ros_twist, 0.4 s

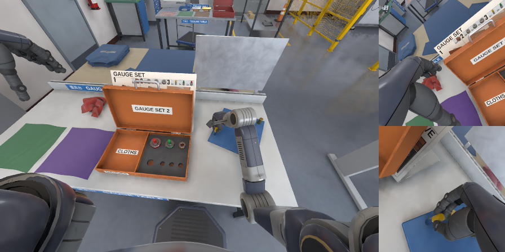R 525 -95 61, 0 0 -100, 95 32 0, 7, tips 15 34 124, 24 57 125, 6 55 125, -10 40 59, -21 40 54. L 368 400 413, 0 0 -100, -100 0 0, 96, tips 15 12 123, 21 -106 124, 4 -106 125, -13 -107 122, -28 -104 102. Base. Head 5 52. Camera 108 8 606, 61 5 -79, 9 -100 0

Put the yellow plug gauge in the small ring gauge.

right_twist: {linear: {x: 0.000, y: -0.001, z: 0.013}, angular: {x: 0.00, y: 0.00, z: 0.00}}
right_gripper: {position: 0.000}
right_thumb: {thumb_x: 0.000, thumb_y: 0.000, thumb_z: 0.000}
right_index: {index_x: 0.000, index_y: 0.000, index_z: 0.000}
right_middle: {middle_x: 0.000, middle_y: 0.000, middle_z: 0.000}
right_ring: {ring_x: -0.002, ring_y: 0.004, ring_z: -0.006}
right_little: {little_x: -0.002, little_y: 0.003, little_z: -0.006}
left_twist: {linear: {x: 0.000, y: 0.000, z: 0.000}, angular: {x: 0.00, y: 0.00, z: 0.00}}
left_gripper: {position: 0.096}
left_thumb: {thumb_x: 0.000, thumb_y: 0.000, thumb_z: 0.000}
left_index: {index_x: 0.000, index_y: 0.000, index_z: 0.000}
left_middle: {middle_x: 0.000, middle_y: 0.000, middle_z: 0.000}
left_ring: {ring_x: 0.000, ring_y: 0.000, ring_z: 0.000}
left_little: {little_x: 0.000, little_y: 0.000, little_z: 0.000}
cmd_vel: {linear: {x: 0.000, y: 0.000}, angular: {z: 0.000}}
head: {pan: 0.00, tilt: 0.00}
